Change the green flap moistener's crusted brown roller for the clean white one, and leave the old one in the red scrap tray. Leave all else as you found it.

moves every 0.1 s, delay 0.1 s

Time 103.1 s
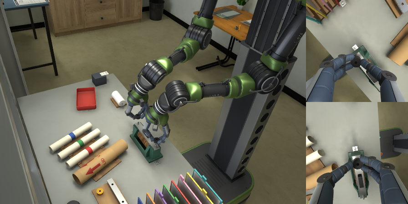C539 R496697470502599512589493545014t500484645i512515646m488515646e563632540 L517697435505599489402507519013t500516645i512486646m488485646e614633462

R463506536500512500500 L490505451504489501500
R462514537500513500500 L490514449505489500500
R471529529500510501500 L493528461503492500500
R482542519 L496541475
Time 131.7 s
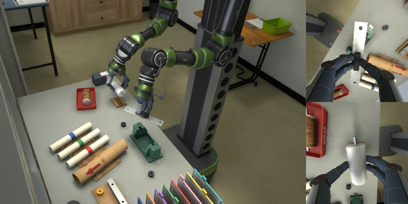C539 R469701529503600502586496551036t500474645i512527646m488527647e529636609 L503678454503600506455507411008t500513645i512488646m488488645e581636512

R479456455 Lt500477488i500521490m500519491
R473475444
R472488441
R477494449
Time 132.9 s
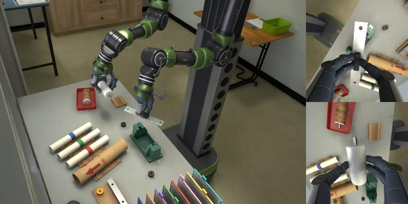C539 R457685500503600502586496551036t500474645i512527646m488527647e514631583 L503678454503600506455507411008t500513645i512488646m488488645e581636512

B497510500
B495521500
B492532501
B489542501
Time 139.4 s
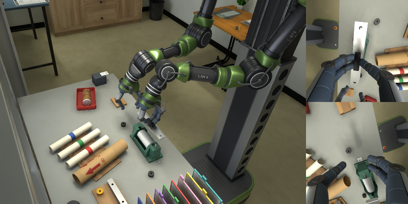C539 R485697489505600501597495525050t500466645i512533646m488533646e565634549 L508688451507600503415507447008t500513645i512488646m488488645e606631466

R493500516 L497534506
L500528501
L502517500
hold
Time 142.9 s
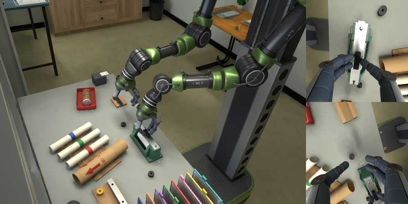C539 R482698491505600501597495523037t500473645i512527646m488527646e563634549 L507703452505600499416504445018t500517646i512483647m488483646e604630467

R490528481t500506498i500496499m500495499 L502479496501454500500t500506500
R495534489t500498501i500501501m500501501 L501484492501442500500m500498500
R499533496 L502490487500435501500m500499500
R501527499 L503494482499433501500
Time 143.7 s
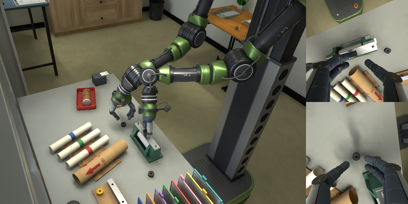C539 R479713484506600501597494525035t500473645i512526647m488526647e556631542 L508696446501600505519505402036t500527646i512474647m488474647e589623465

L504499477499432500500
L504499478499432500500
L504499478500432500500
L504499478500432500500
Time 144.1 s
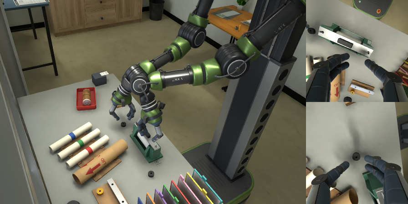C539 R479713484505600501597494525036t500473645i512526647m488526647e556631542 L509696438496600504587505451036t500527646i512474647m488474647e578614457

L505499477500432500500
L505499477500432500500
L505499478500431499500
L504499478500431500500
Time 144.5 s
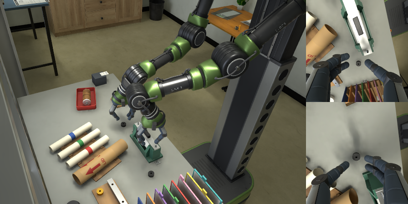C539 R479713484505600501597494525036t500473645i512526647m488526647e556631542 L510696430494600500597506525036t500527646i512474647m488474647e575610449

L505499479500431500500
L505499479500432500500
L505499479500432500500
L504499479501432500500
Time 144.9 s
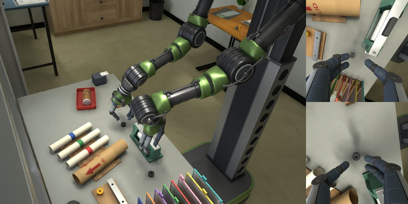C539 R479713484505600501597494525036t500473645i512526647m488526647e556631542 L511696424496600496560506580036t500527646i512474647m488474647e580613444

L504500480501432500500
L504501481501432500500
L504504485501432500500
L503507489500432500500
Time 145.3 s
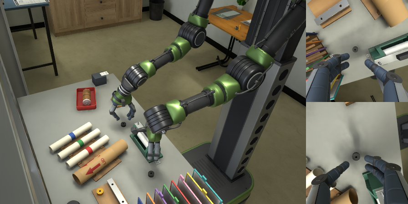C539 R479713484505600501597494525036t500473645i512526647m488526647e556631542 L513696417500600494488506599036t500527646i512474647m488474647e589619442

L502509494500432500500
R500499501 L501511498500432500500
L501512500500432501500
L501514501500434501500
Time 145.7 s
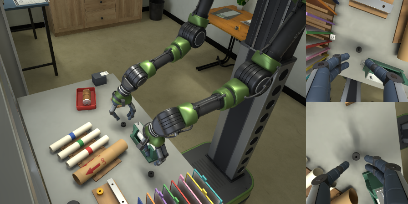C539 R479713484505600501597494525036t500473645i512526647m488526647e556631542 L514699414505600496422506563036t500527646i512474647m488474647e599625446

L500521501500448501500
L500529501500465502500
L500532501500482501500
L501528501
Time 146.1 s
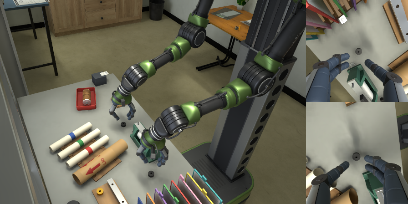C539 R479713484505600501597494525036t500473645i512526647m488526647e556631542 L513706414506600500400506505036t500527646i512474647m488474647e603628451

L501518501
hold
hold
hold
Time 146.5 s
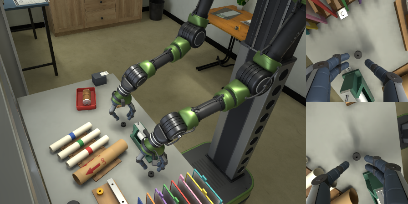C539 R479713484505600501597494525036t500473645i512526647m488526647e556631542 L513713414505600500400505498036t500527646i512474647m488474647e601627450

hold
hold
R501507501 L499507501
R500515501 L498515501500501500500
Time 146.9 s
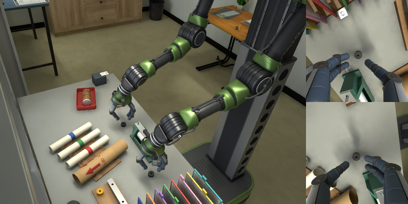C539 R479713484505600501597494525036t500473645i512526647m488526647e556631542 L514713414505600500400505499036t500527646i512474647m488474647e601627450

R501523501500500501500 L498523501
R501526501 L499526501
R501524501 L500523501
R501518500 L501518501
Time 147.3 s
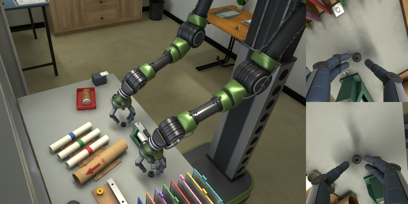C539 R479720484505600502597495525036t500473645i512526647m488526647e554630540 L513720414505600500400505499036t500527646i512474647m488474647e597625448

R501511501 L501511501
hold
hold
hold
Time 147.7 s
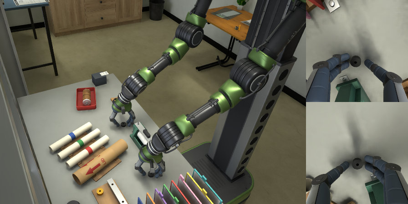C539 R479724484505600501597495525036t500473645i512526647m488526647e552629539 L512725414505600500400505499035t500526645i512474647m488474647e594623447

hold
Lt500502500
Rt500504501i500495500m500494500 Lt500496500i500505500m500505500
hold
Rt500504500i500494500 Li500505500m500505500
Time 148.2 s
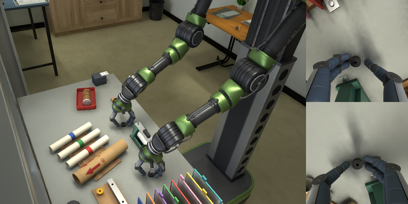C539 R479724484504600501597496525033t500474646i512524647m488524647e552629539 L512725414505600500400505499033t500525645i512476647m488476647e594623447

Rt500506500i500494500m500494500 Lt500496500i500505500m500505500
Rt500506500i500494500m500494500 Lt500496500i500505500m500505500
Rt500506500i500494500m500494500 Lt500496500i500505500m500505500
Rt500506500i500494500m500494500 Lt500496500i500506500m500505500
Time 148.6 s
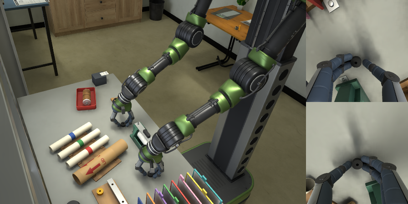C539 R479724484504600501597496525021t500480646i512517647m488517647e552629539 L512725414505600500400505499023t500521645i512481647m488482647e594623447

Rt500501500i500494500m500499500 Lt500496500i500506500m500505500
Rt500504499i500498499m500497499 Lt500501500i500506500m500505500
Rt500509496i500494497m500493497 Lt500497499i500503499m500503499
Rt500514494i500491496m500489496 Lt500491497i500505497m500506497
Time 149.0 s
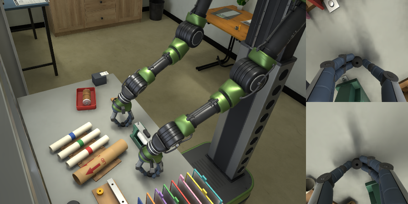C539 R479724484504600501597496525018t500480646i512514647m488516647e552629539 L512725414505600500400505499018t500520645i512486648m488485647e594623447

R501500500t500515494i500489496m500488496 Lt500486495i500508496m500509496
R501495500i500489496m500488496 L502496500t500485494i500509496
R501488500 L503488500t500486495i500510496m500510496
R501477500500499500500 L502477500
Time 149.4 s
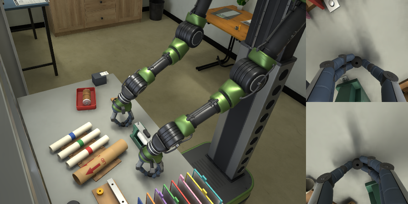C539 R479724484505600501597495525015t500483645i512514647m488515647e552629539 L512725414505600500400505499015t500518644i512486646m488486646e594623447

R501467501500498500500 L502467501499502500500t500488496
R502455500500496499500 L501456502499504500500
R502443499500494499500 L501444502500506500500
R510443492500492499500 L503444512500507499500
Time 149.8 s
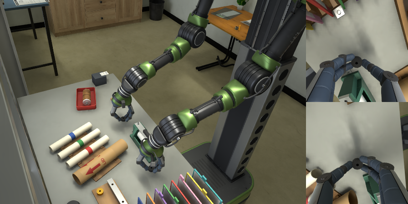C539 R479713484505600502596495528015t500483645i512514647m488515647e556631542 L513714414505600499400505502015t500518644i512486646m488486646e600626450

R523455480500491499500 L507454528500508499500
R535474469500492499500 L511472543500508499500
R541490463500493499500 L513488551500508499500
R538499465501494499500 L512498548500506499500
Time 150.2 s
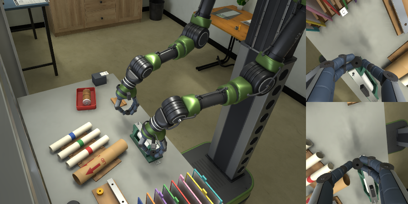C539 R486700478505600502593494537015t500483645i512514647m488515647e560632544 L514700423506600499401506511015t500518644i512486646m488486646e607630455

R531502471500495499500 L510502540500505499500
R521502480 L507502528
hold
hold
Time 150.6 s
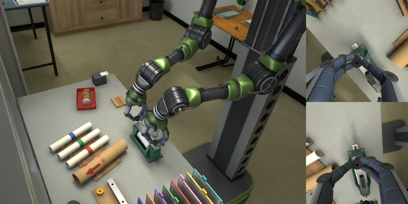C539 R496700469506600503591493541015t500483645i512514647m488515647e563632542 L516700435507600498401507516015t500518644i512486646m488486646e612632460

hold
hold
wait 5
R501502501 L501502501
R502504502 L501504501501501500500
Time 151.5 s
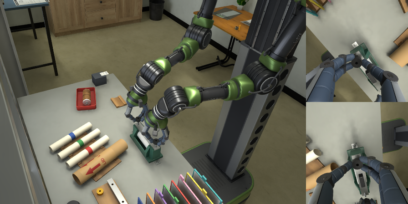C539 R497700469506600503591493541015t500483645i512514647m488515647e563632542 L517700436507600498402507516015t500518644i512486646m488486646e612632460

R502505502501500500500 L501506501
R502506501 L501506500
R501505500 L501506500
R501505500 L501506500
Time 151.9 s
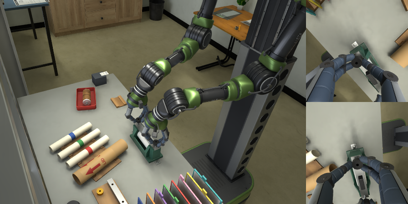C539 R497702469506600503591493541015t500483645i512514647m488515647e563632541 L517703436507600499402507517015t500518644i512486646m488486646e612632460

hold
R501502501t500512496i500489495m500488495
hold
hold
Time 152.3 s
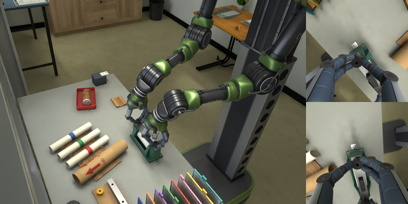C539 R497703469506600504591493541015t500482645i512514646m488515647e563632541 L517704436507600499402507517015t500518644i512486646m488486646e612632460

hold
R500501501t500516494i500488495m500487495 L501501501t500486495i500512496m500513495
R500503501500502500500t500520492i500485494m500484493 L501503501500502500500t500482493i500515494m500516494
R501503501500513500500t500520491 L501503501500513500500t500481492m500516493
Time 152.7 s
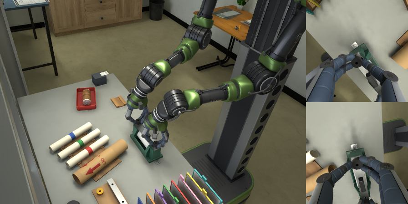C539 R497704469506600503591493541014t500482645i512513646m488514646e563632541 L517704436507600499402507517015t500518644i512486646m488486646e612632460

R501502501500528500500 L501502501500528500500i500515493
R501500502500546500500m500483493 L501500501500547500500m500516493
R501500502500560500500 L501500501499561500500
R501500502502568500500 L501500501499570502500
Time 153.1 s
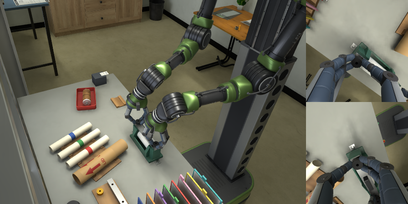C539 R497704469508600501599492510014t500483645i512513646m488514646e562632539 L517705436507600497413507548014t500518644i512487646m488486646e610631459

R501500501504571500500 L502500501499574503500
R501500501505571498500 L502500500499576505500
R501500501505570497500 L502500500500577505500
R501500501504570496500 L501500500501577505500
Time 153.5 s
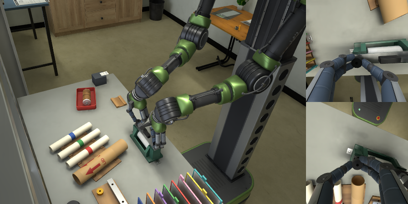C539 R497705469508600498577492437014t500483645i512513646m488514646e556627529 L517705437498600492476507597014t500518644i512487646m488487646e602628455

R501500501503570495500 L501500499502577505500
R501500502502571495500 L501500499502576504500
R501500502501572496500 L500500499502575502500
R501500502500573498500 L500500499501574501500
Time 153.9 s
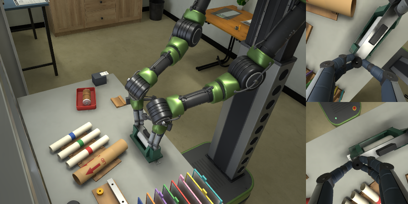C539 R497705469509599493509492401014t500483645i512513646m488514646e546619519 L517705436488599500557507582014t500518644i512487646m488487646e593623451

R502500501500573499500i500484493 L499500499500574500500
R502500501499573499500 L499500500500574500500
R502500501499574499500 L499499500499574499500
R501500501499574499500 L499500500499574500500
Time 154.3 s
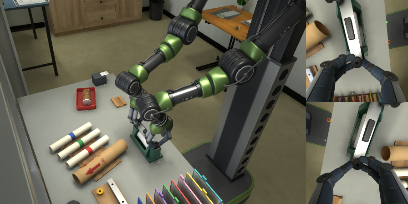C539 R497705469502599488434492426014t500483645i512514646m488514646e541617520 L517705436491599510599508514014t500518644i512487646m488487646e583617451

R501500501499574499500 L499500500499574500500
R501500500498574500500 L499500501499575500500
R501500500498574500500 L499500501499575500500
R501500500498574500500 L499500501499575501500
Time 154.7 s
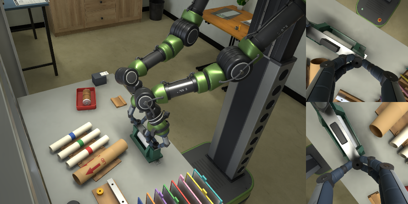C539 R498705469492599491400492498014t500483645i512514646m488514646e544623529 L517705436501599514577508437014t500518644i512487646m488487646e581616456

R501500500498575500500 L499500501499574501500
R501500500498575501500 L499500502499574501500
R500500500498575501500 L500500502499574501500
R500500501498574501500 L500500502499574502500
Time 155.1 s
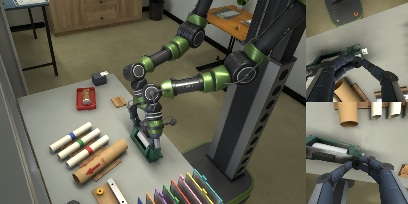C539 R498705469488599500431491572014t500483645i512513646m488514646e554629538 L517705436511599509506509401014t500518644i512487646m488487646e590623461

R500500501498573501500 L500500502499573502500
R500500500498565502500 L500500502499565502500
R500500500498554502500 L500500502499554502500
R500500500498535502500 L500500501499535502500
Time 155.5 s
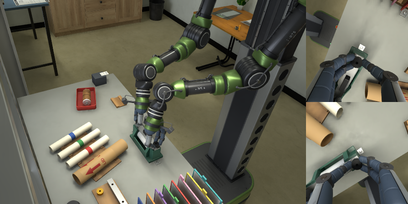C539 R497705469491599509502491600014t500482645i512513646m488513646e561632543 L517705436514599499434508425014t500518644i512487646m488487646e603630463

hold
L500500501500507501500
R501500501500502501500
hold
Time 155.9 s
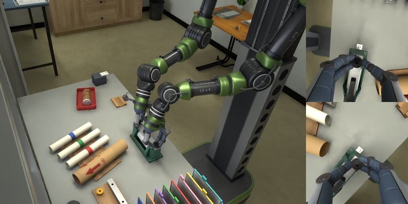C539 R497705469492599509524493597014t500482645i512513646m488513646e563633544 L517705436512599496419507442014t500518644i512487646m488487646e608631463

hold
hold
R501499501500499501500t500510497i500492497m500492497 L500498501500499500500t500490496i500508497m500508497
R501498501t500499500i500499500m500499500 L499498501t500500501i500501500m500501500
R501497500500498501500t500499500i500502500m500501500 L499497500500498500500t500502500i500499500m500499500
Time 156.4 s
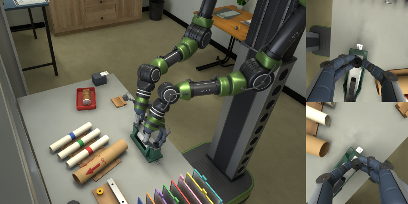C539 R497705469492599510524492597015t500481645i512513646m488514646e563633544 L517705436512599496419507442016t500518644i512486647m488486646e608631463

R501498500500495501500t500498500i500503500m500503500 L499498500500495500500t500503500i500498500m500498500
R501498500500483501500t500497500i500504500m500504500 L500498500500483500500t500504499i500497499m500497499
R501499501500468500500t500495500i500508500m500508500 L500498500500469500500t500505500i500493499m500493500
R500499501500450500500t500494500i500508500m500508500 L500499500500450500500t500503500i500492499m500492500
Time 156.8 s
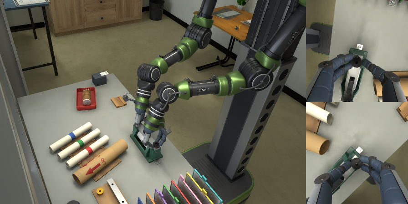C539 R498704469491599509515492599022t500478645i512517647m488517646e563633544 L517705436513599497425508434022t500522644i512483646m488483646e607631463

R500499501499436500500i500506500m500506500 L500499499500436500500t500502501i500493500m500494501
R500499501499427499500t500499500 L501500499499427500500i500497501
R501498500499423499500t500502500 L501499498499423500500
R501498500499421499500 L502499498499422499500i500501500
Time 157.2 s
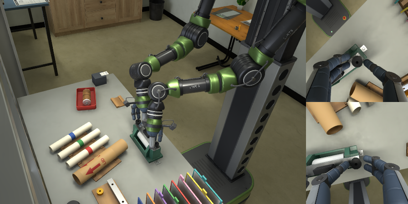C539 R498705470487599502448491585033t500473645i512523647m488523646e559632542 L517705436511599507485508402032t500524645i512475646m488476646e598627462

R501498501499421499500 L502498498499421499500i500501500
R501498501500421499500 L503498499499421499500
R501498501500422499500 L503498499499421499500
R501498501501422499500 L504498500500422499500
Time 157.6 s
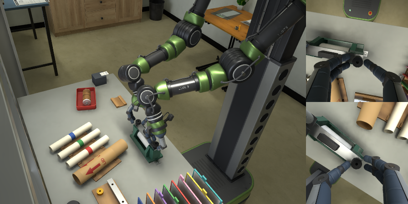C539 R497705469490599490401492513031t500475645i512523647m488524646e549627535 L516705436502599513567508426031t500524645i512476647m488476647e585620459

R501499501501422499500 L504498500500422499500
R500498501501421499500 L504499500501422499500
R501498500501421499500 L503499500501422499500
R501498500501421499500 L503499501501422499500
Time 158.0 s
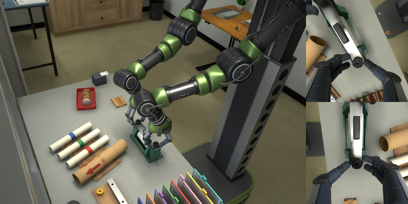C539 R497705470501599487427492432031t500476645i512523647m488524646e542619524 L517705436492599510600508504031t500524645i512476647m488476647e581616453

R501498500501422500500 L503498502501422499500
R501498501501422500500 L503499503501421499500
R500498501501421500500 L502499503501421499500
R501499501501421500500 L502499503501421500500
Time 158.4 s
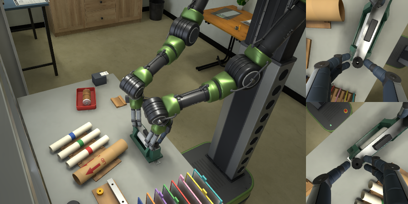C539 R497704469511599493505492400031t500476645i512523647m488524646e543617519 L517705436487599500560508579031t500524645i512476647m488476647e590621451

R501499500501421501500 L501499503501421500500
R501499500501422501500 L501499503501421500500
R501499500501422501500 L500499503501422500500
R501499500500422501500 L500499502500422500500
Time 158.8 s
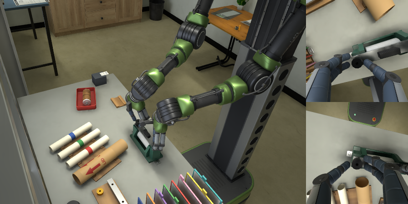C539 R497704469513599504580492441031t500476645i512523647m488524646e552623523 L517705436492599490476507597031t500524645i512476647m488476647e603629455

R501500500500423501500 L499499502500423501500
R501499501500431501500 L499499501500431501500
R500499501500443501500 L498498502500444502500
R500499501499463501500 L498498501500464502500
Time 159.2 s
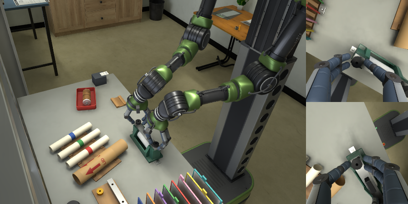C539 R497704469505599512598492520031t500476645i512523647m488524646e560630534 L517705436502599488413508548031t500524645i512476647m488476647e612632460

L499499501500481501500
hold
hold
hold
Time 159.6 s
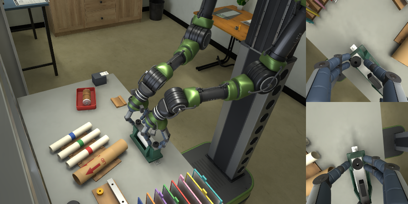C539 R497704469502599512590493542031t500476645i512523647m488524646e562631538 L516705437504599489404507526031t500524645i512476647m488476647e613633461

R501499501500500500500
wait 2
R501500500500499500500t500504500i500496500m500496500 L501499501499499500500t500496500i500504500m500504500
Ri500495500 Li500505500m500505500
R501499500500498500500t500504500i500495500m500496500 L502499501500498500500t500496500i500505500m500505500
R501499500500498500500t500504500i500495500m500496500 L502499501500497500500t500496500i500505500m500505500
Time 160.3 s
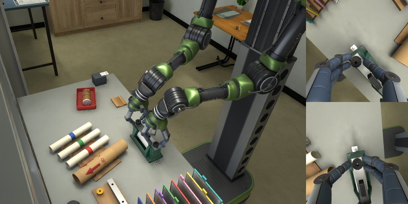C539 R497704469502599512590493543026t500478645i512521647m488521646e562631538 L516704437504599488404507525026t500522645i512479647m488479647e613633461

R501499501500497500500t500504500i500495500m500496500 Lt500496500i500505500m500505500
R501499501500500500500t500504500i500495500m500496500 L501499500500500500500t500496500i500505500m500505500
R501499501500513500500t500499500i500498500m500496500 L501499500500513500500t500501500i500501500m500505500
R501500501500530500500t500501500m500500501 L501500500500530500500t500496499i500504499m500503499
